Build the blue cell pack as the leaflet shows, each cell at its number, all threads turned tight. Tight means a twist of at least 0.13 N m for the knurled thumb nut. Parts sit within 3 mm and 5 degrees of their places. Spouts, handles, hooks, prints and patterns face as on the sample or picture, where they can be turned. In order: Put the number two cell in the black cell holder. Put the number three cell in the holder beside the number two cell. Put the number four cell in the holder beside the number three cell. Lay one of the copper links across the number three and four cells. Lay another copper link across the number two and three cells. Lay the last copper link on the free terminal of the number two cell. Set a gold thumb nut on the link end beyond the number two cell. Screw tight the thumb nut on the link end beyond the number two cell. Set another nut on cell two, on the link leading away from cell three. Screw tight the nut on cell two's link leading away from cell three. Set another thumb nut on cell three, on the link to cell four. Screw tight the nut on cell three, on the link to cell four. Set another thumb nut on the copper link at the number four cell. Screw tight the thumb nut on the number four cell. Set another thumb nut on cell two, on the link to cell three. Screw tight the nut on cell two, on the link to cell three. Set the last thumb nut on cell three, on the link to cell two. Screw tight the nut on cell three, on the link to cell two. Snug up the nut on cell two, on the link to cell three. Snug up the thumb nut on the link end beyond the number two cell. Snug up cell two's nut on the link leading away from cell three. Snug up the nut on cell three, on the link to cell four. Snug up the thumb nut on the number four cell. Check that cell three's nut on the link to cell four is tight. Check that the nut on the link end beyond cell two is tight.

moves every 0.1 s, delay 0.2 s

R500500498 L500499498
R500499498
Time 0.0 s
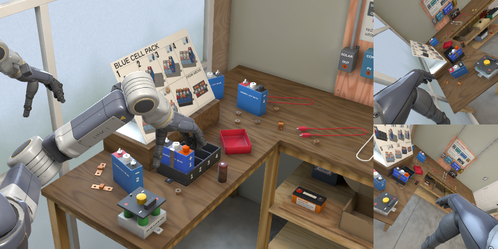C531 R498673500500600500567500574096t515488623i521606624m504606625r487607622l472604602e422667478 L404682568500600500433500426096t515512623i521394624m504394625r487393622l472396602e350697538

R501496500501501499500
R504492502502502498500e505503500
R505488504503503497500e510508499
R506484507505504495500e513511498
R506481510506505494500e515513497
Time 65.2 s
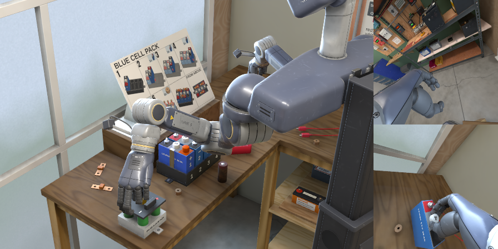C531 R573739722500600499497501600015t515533624i525562625m506564626r490542556l478542551e614706629 L471714501500600500526500597034t515478624i524429625m506428625r490460566l479461560e529706565

R498470496
R496465494
R491462490500499500500
R486459484
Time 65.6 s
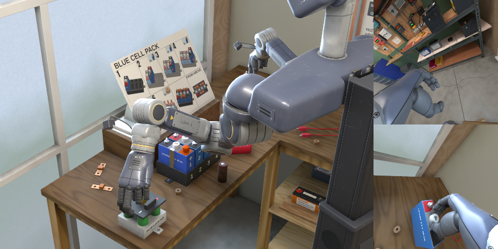C531 R573730721500600500497500600015t515534624i525562625m506565626r490543556l478542551e614703631 L471714501500600500526500597034t515478624i524429625m506428625r490460566l479461560e529706565

R482459479501498500500
R476462473
R471468468500498500500
R468475463
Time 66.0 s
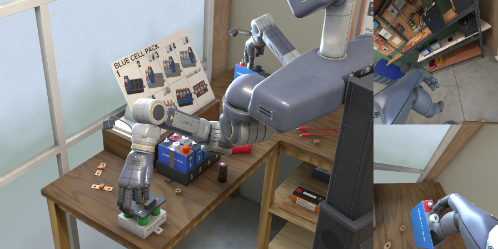C531 R567714714500600501495499600015t515534624i525562625m506564626r490543556l478542551e611700632 L471714501500600500526500597034t515478624i524429625m506428625r490460566l479461560e529706565

R466481460500498500500
R465486457
R466490455499498500500e484501492
R468491454e484501492
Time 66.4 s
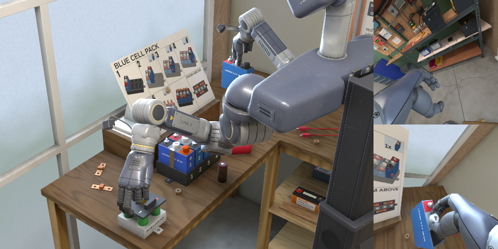C531 R554706701500600501493499600015t516534624i525562625m506564626r490543556l478542551e604699631 L471714501500600500526500597034t515478624i524429625m506428625r490460566l479461560e529706565

R471491453500498500500e483502490
R473491451500498500500e482502489
R474492450t502527488i496485494e482501488
R476494449500498500500e482501487
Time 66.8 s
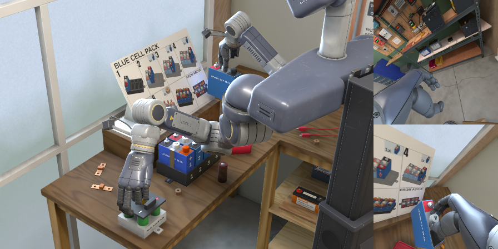C531 R538703679500600501490499599015t516534624i525562625m506564626r490543556l478542551e597701626 L471714501500600500526500597034t515478624i524429625m506428625r490460566l479461560e529706565

R478497449e484503486
R481502450499498500500
R483509454
R485518460500499500500
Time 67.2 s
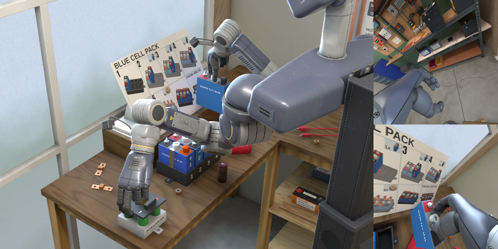C531 R529702660500600501488499599015t514533624i524562625m506564626r490543556l478542551e590703620 L471714501500600500526500597034t515478624i524429625m506428625r490460566l479461560e529706565

R489525468
R492528476500499500500
R496528484
R498524491
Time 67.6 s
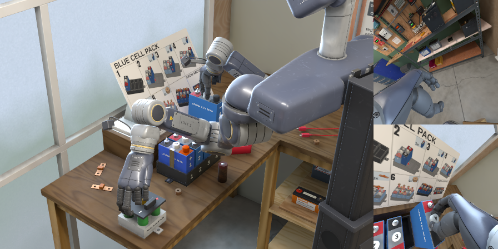C531 R522712641500600501486499599015t514533624i524562625m506564626r490543556l478542551e587708612 L471714501500600500526500597034t515478624i524429625m506428625r490460566l479461560e529706565

R500518496
R501509498
R502503499
hold
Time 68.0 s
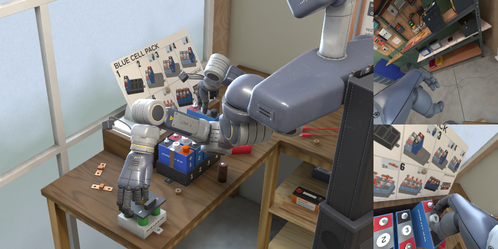C531 R520722638500600500485500599015t514533624i524562625m506564626r490543556l478542551e590714608 L471714501500600500526500597034t515478624i524429625m506428625r490460566l479461560e529706565

hold
hold
hold
hold
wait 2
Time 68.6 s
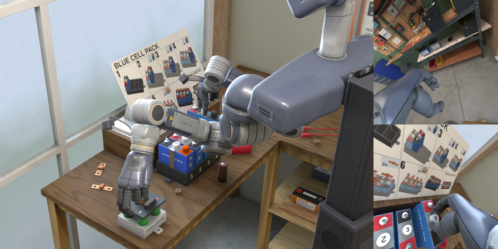C531 R520723638500600500485500599015t514533624i524562625m506564626r490543556l478542551e591714607 L471714501500600500526500597034t515478624i524429625m506428625r490460566l479461560e529706565

hold
hold
R502497500
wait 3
R501497498
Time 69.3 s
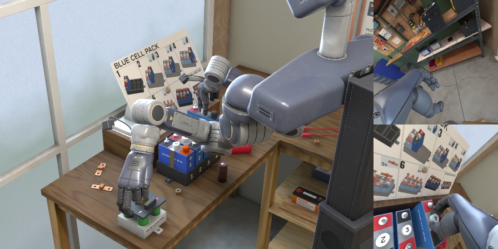C531 R521724638500600500485500599015t514533624i524562625m506564626r490543556l478542551e591714607 L471714501500600500526500597034t515478624i524429625m506428625r490460566l479461560e529706565

R500498497
R500499497
R499500496
R499500496
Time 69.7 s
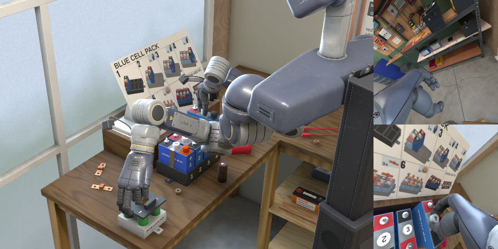C531 R520724637500600500485500599015t514533624i524562625m506564626r490543556l478542551e591715607 L471714501500600500526500597034t515478624i524429625m506428625r490460566l479461560e529706565

R499501496
R500502497
R500502498
R501501499
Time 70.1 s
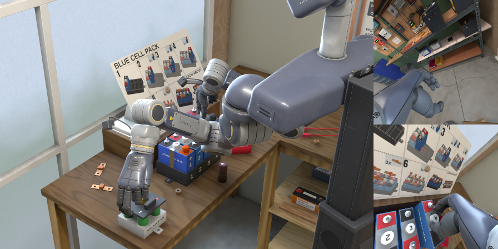C531 R519726636500600500485500599015t514533624i524562625m506564626r490543556l478542551e591715606 L471714501500600500526500597034t515478624i524429625m506428625r490460566l479461560e529706565

R501502499
R501502499
R501502499
R502502499
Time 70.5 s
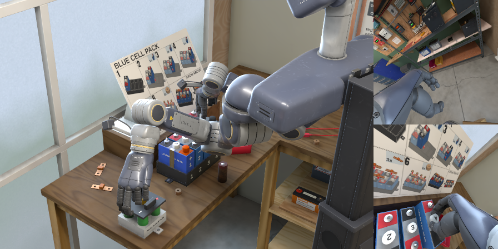C531 R519728636500600500485500599015t514533624i524562625m506564626r490543556l478542551e592716606 L471714501500600500526500597034t515478624i524429625m506428625r490460566l479461560e529706565

R502503499
R501502500
R501502500
R501502499
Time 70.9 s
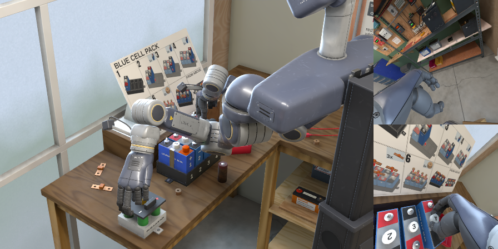C531 R519731636500600500485500599015t514533624i524562625m506564626r490543556l478542551e593717605 L471714501500600500526500597034t515478624i524429625m506428625r490460566l479461560e529706565

R501503499
R501502499
R501502499
R501502499
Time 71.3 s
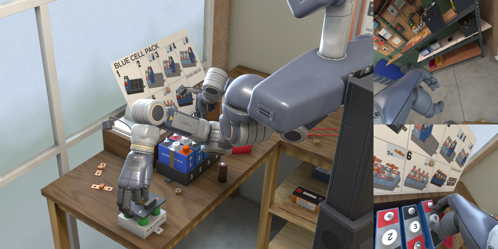C531 R519733636500600500485500599015t514533624i524562625m506564626r490543556l478542551e593718604 L471714501500600500526500597034t515478624i524429625m506428625r490460566l479461560e529706565

R501502499e502500503
R501502499
R501502500t504527489m500483492
R501502499
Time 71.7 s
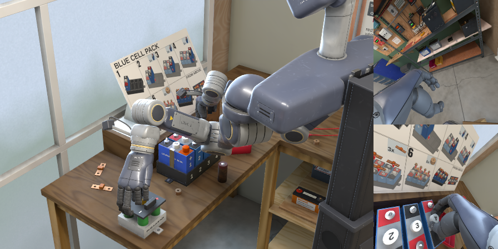C531 R519735636500600500485500599015t514533624i524562625m506564626r490543556l478542551e594718604 L471714501500600500526500597034t515478624i524429625m506428625r490460566l479461560e529706565

R501502499
R501502499
R501503499
R501501499
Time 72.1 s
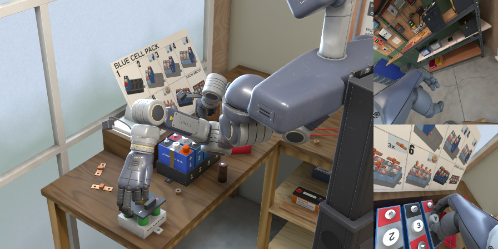C531 R519738636500600500485500599015t515533624i524562625m507564626r490543556l478542551e595719604 L471714501500600500526500597034t515478624i524429625m506428625r490460566l479461560e529706565

R502501499
hold
hold
R501497500
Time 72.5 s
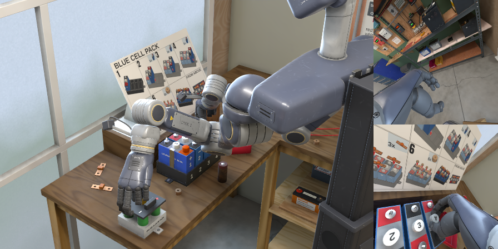C531 R519738636499600501485499599015t515533624i524561625m507564625r490543556l478542551e595719604 L471714501500600501526500597034t515478624i524429625m506428625r490460566l479461560e529706565

hold
hold
hold
hold
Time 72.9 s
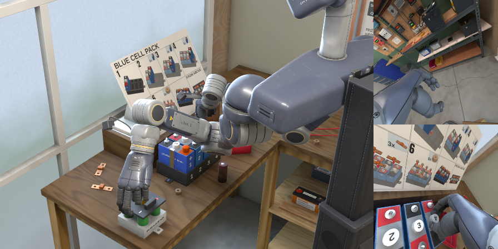C531 R519738636500600500485500599015t515533624i524561625m507564625r490543556l478542551e595719604 L471714501500600500526500597034t515478624i524429625m506428625r490460566l479461560e529706565

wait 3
R501497499
R501500499t502515496i498493498m499492497
R502502499t500499500i500499500m500499500
R502503499t500499500i500502500m500501500
Rt500497500i500503500m501503500
Rt500497500i500504500m500504500
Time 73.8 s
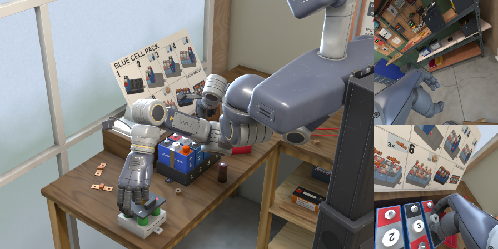C531 R519738636499600501485499599017t515532625i524562625m506565626r490543556l478542551e595719604 L471714501500600501526500597034t515478624i524429625m506428625r490460566l479461560e529706565

Rt500490500i500508500m500508500r500499502l500499501
Rt500489500m500508500r500497503l500500503
Rt500488500i500504500m500508500r500499505l500499503
Rt500491500r500499503l501498506
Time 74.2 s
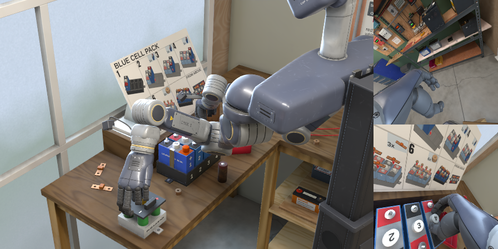C531 R519738636499600501485499599026t515528624i524569625m507570625r490542557l478541552e595719604 L471714501500600500526500597034t515478624i524429625m506428625r490460566l479461560e529706565

Rt500494500r500501505
Rt500499500m500499500r500499506l501498505
Rt501508499i499497499m500497499r500499504l501500502
Rt502519497i499492498m499492498r500499500l500500499
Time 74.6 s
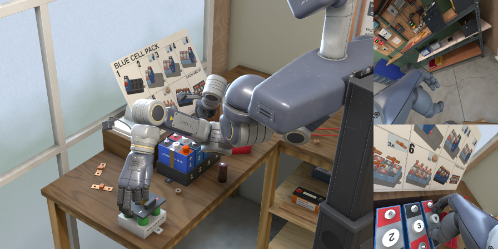C531 R519738636499600501485499599040t515519624i524571625m507576625r490541562l479539558e595719604 L471714501500600500526500597034t515478624i524429625m506428625r490460566l479461560e529706565

R502500499t503529492i498487496m499487496r500500497l501500497
R502496499t502526492i499489497m499488497l501500497
R501491500t499488503i501507502m500503502r500500502l500500502
R501485500t498484503i501509502m501506503r500500502
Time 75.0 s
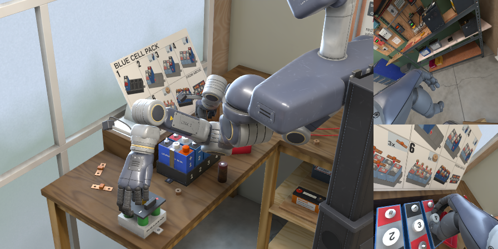C531 R519739636500600500485500599017t516534622i523565624m506567623r490540563l479539557e595719604 L471714501500600500526500597034t515478624i524429625m506428625r490460566l479461560e529706565

R501481499t498482503i500509502m501506502r500500502
R501481499t499492501i500503501m501503501r500500502
R501481499t500501500i500499500m500500499
R501484500m500499500r500500501
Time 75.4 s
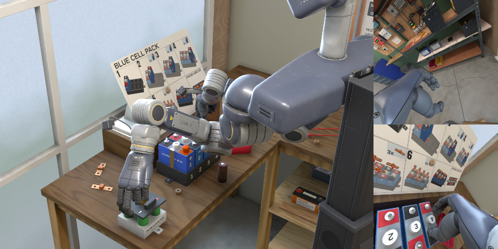C531 R519732636500600501485499599039t514519625i524573626m506572626r490540565l478539559e594718605 L471714501500600501526500597034t515478624i524429625m506428625r490460566l479461560e529706565

R501488500
R501492499
hold
hold
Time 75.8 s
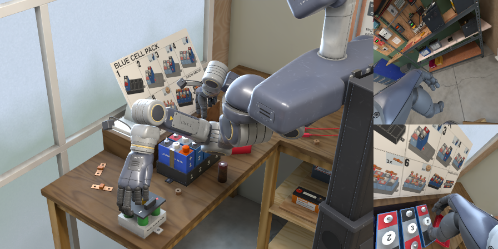C531 R519726636500600500485500599035t515522625i524572626m506572626r490540566l478539560e591715606 L471714501500600500526500597034t515478624i524429625m506428625r490460566l479461560e529706565

hold
hold
hold
R501500500
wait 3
Rt500497501i499505501m499496497
Rt500487502i497516502m499483486
Rt500475500i496527500m499474469
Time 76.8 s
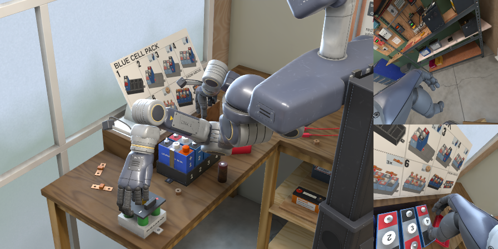C531 R519726636500600500485500599035t515522625i524572626m506572626r490540566l478539560e591715606 L471714501500600500526500597034t515478624i524429625m506428625r490460566l479461560e529706565

Rt501472498i495525498m500476460
Rt501478497i494519496m501489468
Rm501499481
Rt500495499m501500490
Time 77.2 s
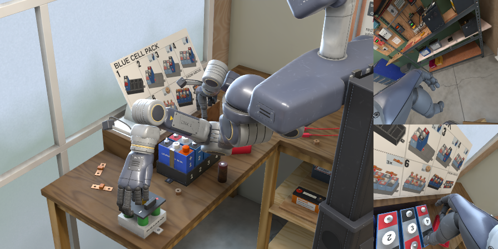C531 R519726636500600500485500599056t515500625i520596626m505546596r490540566l478539560e591715606 L471714501500600500526500597034t515478624i524429625m506428625r490460566l479461560e529706565

hold
Rm500499497
R504500501500499500500t500506502i499488502
R511501506500496500500t500511501i500482502
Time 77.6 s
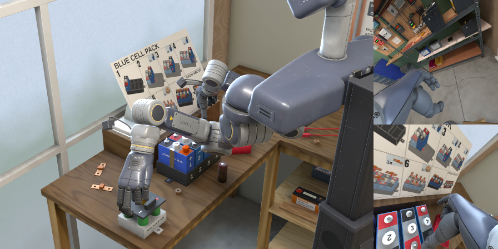C531 R519726636500600500485500599072t515488623i516606624m507543575r490540566l478539560e591715606 L471714501500600500526500597034t515478624i524429625m506428625r490460566l479461560e529706565

R521503512500493500500i500484501
R532505520500488500500t500511500i500489500
R541506526500485500500t500510500i500489500
R545506529500483500500t500512500i500488500
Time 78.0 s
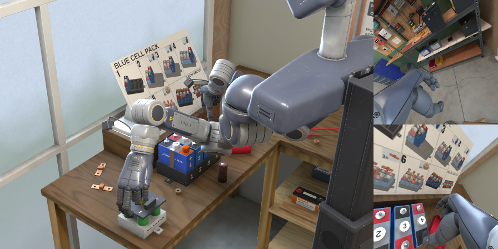C531 R525727640500600500477500597052t516499625i515588626m506543575r490540566l478539560e595717607 L471714501500600500526499597034t515478624i524429625m506428625r490460566l479461560e529706565

R546506529500483500500t500512500i500489500e539514495
R546506529500483500500t500510500i500489500e536511493
R545507529500483500500t500510500i500495500
R545507529500483500500t500509500i500495500
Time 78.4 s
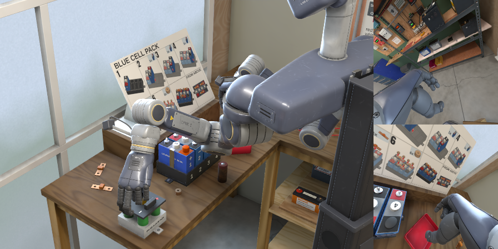C531 R544730652500600500454500589032t515512625i515575626m506543575r490540566l478539560e612725605 L471714501500600500526500597034t515478624i524429625m506428625r490460566l479461560e529706565

R545507529500482500500t500505500i500499500
R546506530501482500500t500504499i500491498m500500499r500500499
R546507529501483499500t500501500i500499500m500500499r500501500
R545507529500483499500t500505499i500495499r500501500
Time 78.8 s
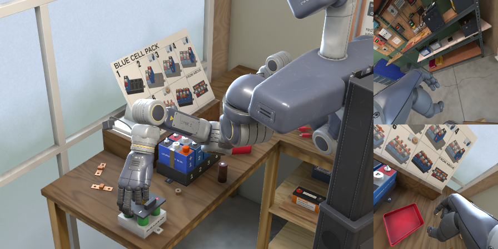C531 R561733664499600500435500576021t515521625i516570626m506543575r490540566l478539560e624727602 L471714501500600501526500597034t515478624i524429625m506428625r490460566l479461560e529706565

R545508529500482500500t501515497i502488497m500500498r500500498l500500498
R544511528500482500500t500501500i499500500m500500501r500499500l501500500
R543516527500482500500t499498501i499505501
R540522525501483500500r500500501l500500501
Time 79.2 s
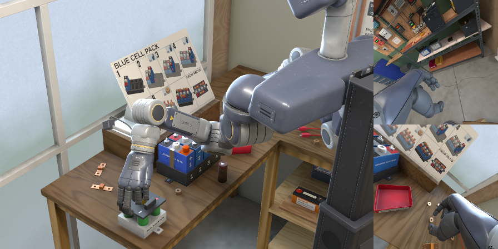C531 R583737679500600500416500554007t516530623i517560624m506543573r490541565l478539559e630726606 L471714501500600500526500597034t515478624i524429625m506428625r490460566l479461560e529706565

R534528521501484500500
R523531515501486499500
R513530508501488499500
R506523502501491500500
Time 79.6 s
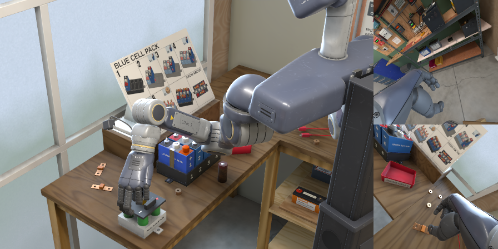C531 R599748689499600500405500531016t515525625i515568625m506543575r490540566l478539559e636721612 L471714501500600500526500597034t515478624i524429625m506428625r490460566l479461560e529706565

R502514500500495500500
hold
hold
hold
